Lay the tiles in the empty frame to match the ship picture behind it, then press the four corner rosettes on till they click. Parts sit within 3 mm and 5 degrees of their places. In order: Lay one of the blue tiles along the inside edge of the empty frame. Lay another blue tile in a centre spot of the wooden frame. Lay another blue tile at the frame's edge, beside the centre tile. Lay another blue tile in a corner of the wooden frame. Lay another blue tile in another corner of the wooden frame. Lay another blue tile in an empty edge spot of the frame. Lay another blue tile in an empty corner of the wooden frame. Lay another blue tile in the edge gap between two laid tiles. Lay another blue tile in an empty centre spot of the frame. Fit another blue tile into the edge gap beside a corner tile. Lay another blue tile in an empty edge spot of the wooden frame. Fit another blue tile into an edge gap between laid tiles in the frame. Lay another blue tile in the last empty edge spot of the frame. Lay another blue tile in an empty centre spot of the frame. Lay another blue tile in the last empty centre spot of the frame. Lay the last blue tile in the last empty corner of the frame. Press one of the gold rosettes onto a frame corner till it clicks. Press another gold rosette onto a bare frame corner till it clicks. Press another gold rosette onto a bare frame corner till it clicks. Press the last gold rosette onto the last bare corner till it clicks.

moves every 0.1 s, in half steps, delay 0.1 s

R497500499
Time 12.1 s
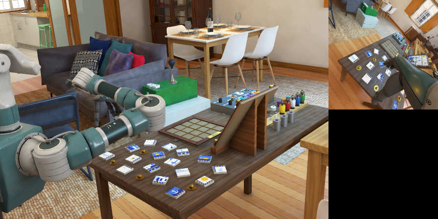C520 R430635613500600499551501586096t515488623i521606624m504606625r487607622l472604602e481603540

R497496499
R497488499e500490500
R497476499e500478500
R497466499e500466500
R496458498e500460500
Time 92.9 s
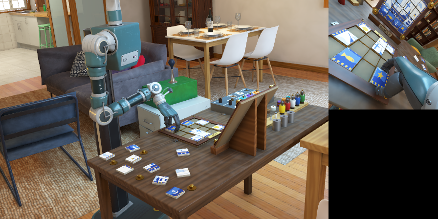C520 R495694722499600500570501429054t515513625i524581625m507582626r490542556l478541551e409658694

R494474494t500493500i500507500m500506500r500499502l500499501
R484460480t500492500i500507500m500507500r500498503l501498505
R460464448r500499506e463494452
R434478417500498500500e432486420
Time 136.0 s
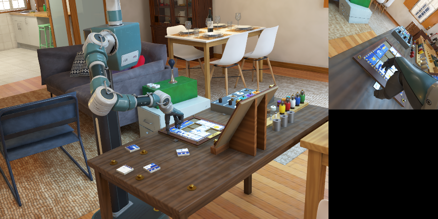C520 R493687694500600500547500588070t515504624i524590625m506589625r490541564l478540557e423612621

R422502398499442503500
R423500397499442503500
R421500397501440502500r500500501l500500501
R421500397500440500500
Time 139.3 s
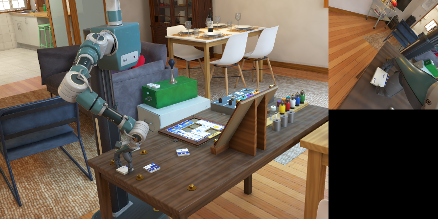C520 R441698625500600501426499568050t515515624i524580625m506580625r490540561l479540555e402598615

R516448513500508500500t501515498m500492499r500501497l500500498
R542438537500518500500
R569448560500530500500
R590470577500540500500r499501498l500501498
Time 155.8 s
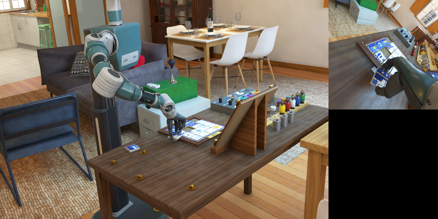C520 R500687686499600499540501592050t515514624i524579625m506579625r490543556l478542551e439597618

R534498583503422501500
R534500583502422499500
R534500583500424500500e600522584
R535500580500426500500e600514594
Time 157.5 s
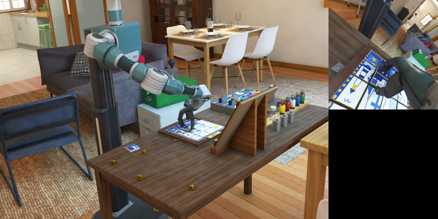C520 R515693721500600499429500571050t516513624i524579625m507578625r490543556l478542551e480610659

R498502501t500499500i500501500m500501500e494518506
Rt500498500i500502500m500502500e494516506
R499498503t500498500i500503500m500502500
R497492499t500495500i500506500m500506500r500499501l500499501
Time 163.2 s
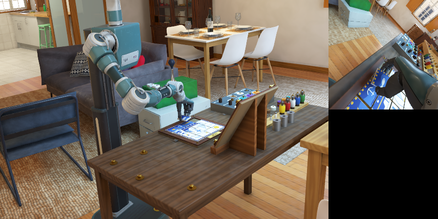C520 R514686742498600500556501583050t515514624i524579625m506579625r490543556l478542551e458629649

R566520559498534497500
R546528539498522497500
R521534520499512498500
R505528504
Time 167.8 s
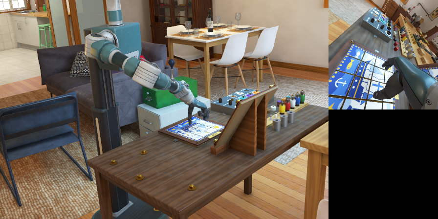C520 R529685719499600500589501545080t515500625i524594626m506594626r490540566l479539559e473600642

R495500575499580498500e519582593
R494500577499580498500e522574608
R493500575498580501500e518568620
R491502573498580501500e515560630
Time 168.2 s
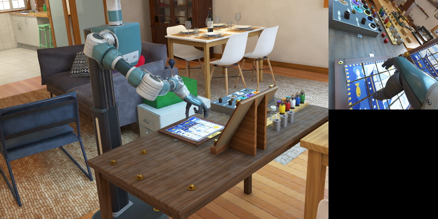C520 R529684734499600500600501492081t515499624i524594626m506595626r490540566l479539559e475618659

R492502570498576501500e509548631
R494506567497570499500e504536628
R493510553497556499500
R494518538499540498500e499512578
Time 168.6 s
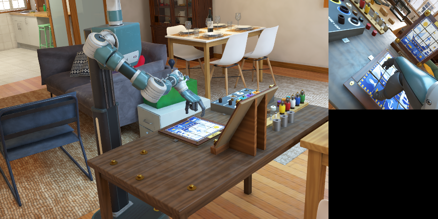C520 R527685749499600500579500439081t515499624i524594626m506595626r490540566l479539559e477629689

R496518519500522500500e500502543
R498510508500510500500e502496518
hold
R497500499
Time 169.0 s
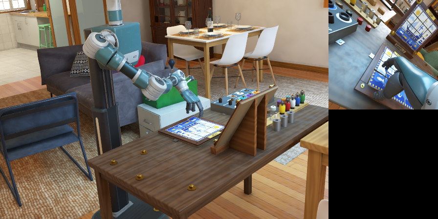C520 R527688753499600499570500428081t515499624i524594626m506595626r490540566l479539559e477629695

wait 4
R497500499
hold
hold
hold
Re506492498
Re515482497
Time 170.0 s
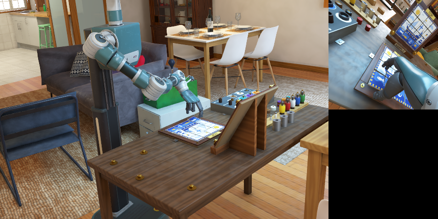C520 R527688753500600499570500428081t515499624i524594626m506595626r490540566l479539559e477629695

Re522472497
R500508500t500505500i500495500m500495500
R497524499t500511500i500489500m500489500
R497532499t500511500i500489500m500488500e501502504
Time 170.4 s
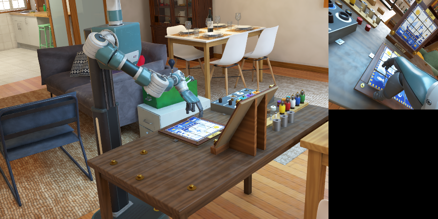C520 R527689752500600499570500428076t515501625i524592626m506592626r490540566l479539559e480626695

R497524499t500511500i500489500m500488500e507494503
R500512500t500509500i500495500m500495500e508490502
Rt500503500i500495500m500495500
Rt500503500
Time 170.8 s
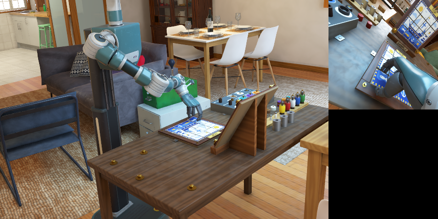C520 R527693752500600499570500428052t515513625i524580626m506580626r490540566l479539559e481625695

Rt500501500i500498500
Rt501506499i500496499m500496499r500500498l500500499
Rt501507499i500496499m500495499r500500497l501500497
Rt500507499i500496500
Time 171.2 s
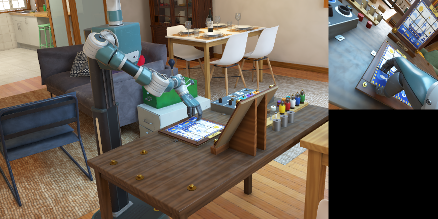C520 R527693752500600499570500428047t515515624i524577625m506578626r490540566l478539559e481625695

Rt500505500m500496499
Rt500501500i500501500m500498500r500500501l500500501
R497498499t500499500i500503500m500501500r500500502e493510500
R499498498t500497500i500504500e487514499
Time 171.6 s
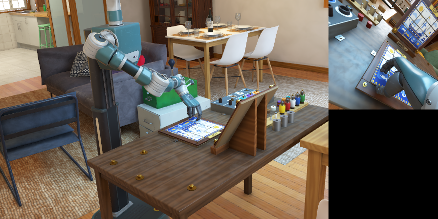C520 R527693752500600499570500428043t516517624i524574625m506575625r490540563l479539557e481625695

R499496498t500496500i500505500m500505500l500500501e487514499
R500492500t500491500i500510500m500509500r500500501l500500501e492510498
R498486501t500486500i500514500m500513500l500500501e493510497
R498478501t500487500i500514500m500513500l500500501e495508496
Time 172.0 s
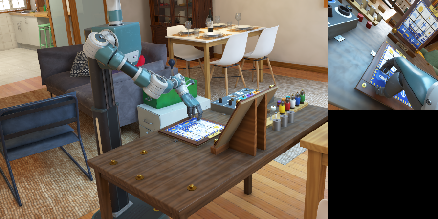C520 R527692752499600499570500428058t515510624i524583625m507584626r490540565l479539559e478628695

R497474499e495506496
R497478499e493506497
R498486501e493508500
hold
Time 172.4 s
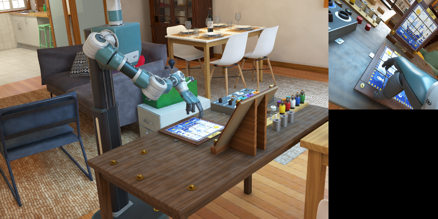C520 R527688752500600500570500428079t515500624i524594625m507594626r490540566l478539559e477629694

R497498499
hold
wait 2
R487492487t500506500i500494500m500495500e488512486
R471486471t500512500i500488500m500489500e472528469
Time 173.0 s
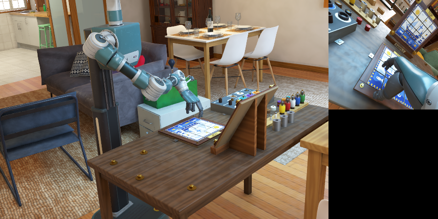C520 R527688752500600499570500428080t515499624i524594625m507594626r490540566l478539559e477630694

R445488443500502500500t500512500i500487500m500488500e441554445
R425496420t500512500i500488500m500488500e411572432
R410500406t500511500i500488500m500488500e385576426
R407500401500504500500t500510500i500489500m500488500e389556421
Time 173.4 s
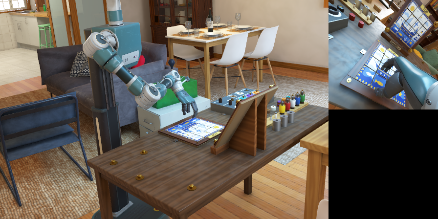C520 R516686740499600500569500428051t515513624i524579625m507580626r490540566l478539559e460643681

R407500401t500509500i500495500m500494500e406528411
R408502403497504499500t500502500i500497500m500496500e421508404
R409502405497506499500t500503500e420498407
R407500406498512501500i500497500m500497499e416490412
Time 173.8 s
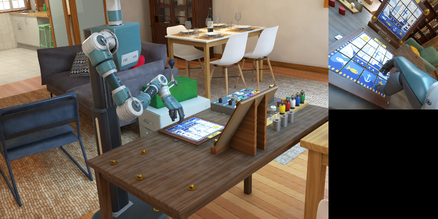C520 R500686723500600500568500426034t515522624i524571625m506571626r490540566l478539559e446646667

R407500406498516501500t500501500i500499500m500499500e411484418
R409500407498518501500t500501500e407478423
R410500406500522500500i500501500e403474428
R410500406500528500500e399466433
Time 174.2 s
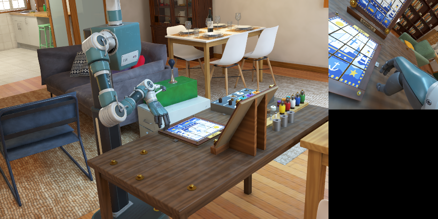C520 R481686703500600500560500420031t515523624i524569625m506569626r490540566l478539559e429643650

R410500406498532501500e398460441
R411500408498536501500e399452447
R412500409498540501500e401446453
R412500409500544500500e403438457
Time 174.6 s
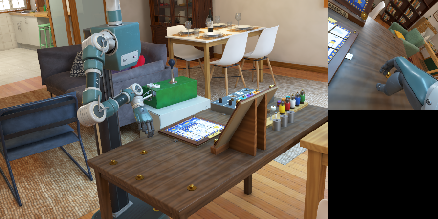C520 R463685684500600500542500409031t515524624i524570625m506570626r490540566l478539559e408636638

R414498408500546500500e407430462
R414498408498548501500e412424466
R412498409498548501500e419418470
R415500413498548501500e428412472
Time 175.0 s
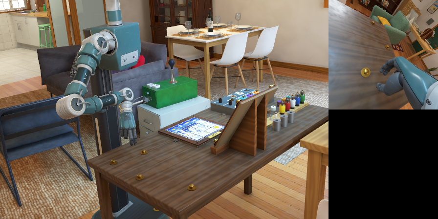C520 R446685665500600500512500401031t515524624i524570625m506570626r490540566l478539559e390622630

R421504418500544500500
R432508428500538500500
R450518447501528502500
R469524468499518503500
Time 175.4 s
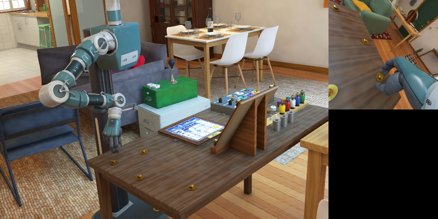C520 R430686648500600500481500402031t515524624i524570625m506570626r490540566l478539559e377606626

R487520487498510501500
hold
R501500502500500500500
hold
